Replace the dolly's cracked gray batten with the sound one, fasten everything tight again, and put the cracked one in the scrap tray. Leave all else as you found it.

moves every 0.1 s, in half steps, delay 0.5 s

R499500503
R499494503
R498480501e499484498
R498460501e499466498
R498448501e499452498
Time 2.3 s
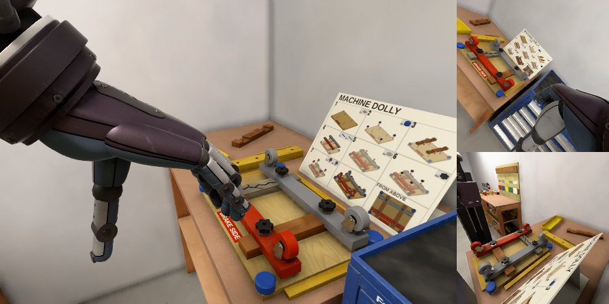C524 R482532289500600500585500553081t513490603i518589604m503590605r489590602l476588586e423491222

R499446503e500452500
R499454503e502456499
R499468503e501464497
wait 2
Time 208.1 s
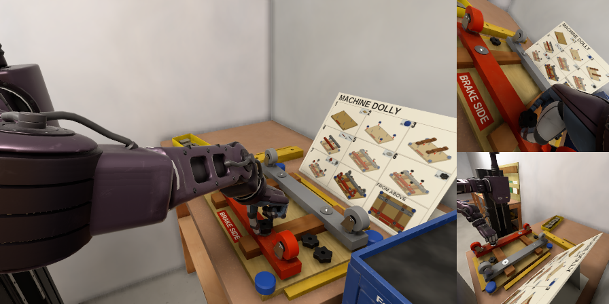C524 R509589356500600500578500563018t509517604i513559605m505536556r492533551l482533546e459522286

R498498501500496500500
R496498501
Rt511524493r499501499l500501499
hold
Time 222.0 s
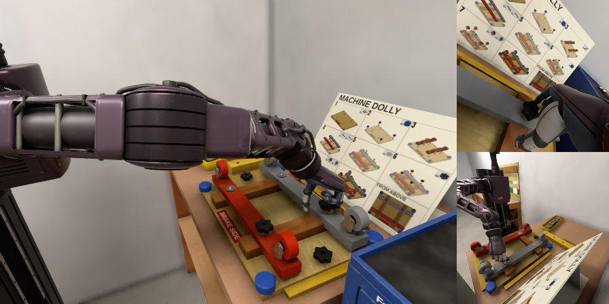C524 R542590367500600500599500512040t512504604i513577605m505536562r492534556l483532550e477522318

R572502480500500500500i501505500
R531500432i500504499e492500469
R481498419i498505499e477488432
R434498464
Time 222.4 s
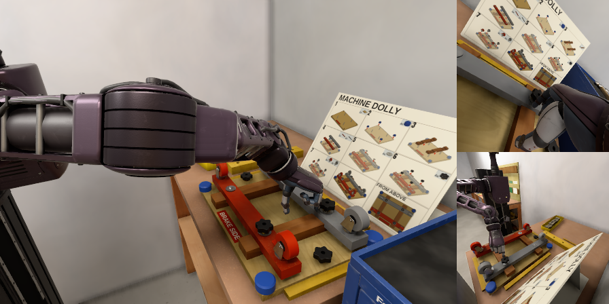C524 R532589368500600500599500512038t512503604i511572605m505536562r492534556l483532550e475520312

R425498523i498494501
R467498573
R522500582i501496500
R563500539i502501500
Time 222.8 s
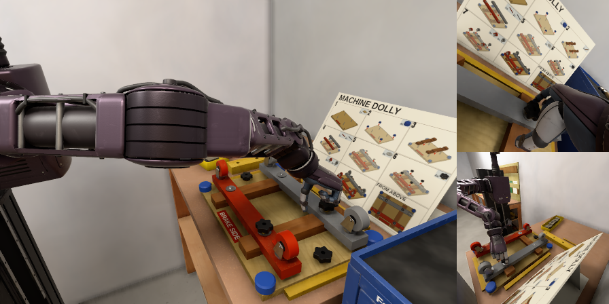C524 R542590367500600500599500512041t512504604i515579605m505536562r492534556l483532550e477522317

R576502485i501505500
R554500463i500504500
R525498471i498505499
R503498492
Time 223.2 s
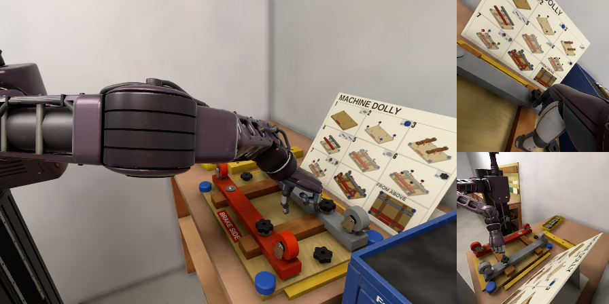C524 R532589370500600500599500512037t512503604i511570606m505536562r492534556l483532550e475521312

hold
Ri500499500
R497498499
R493498494
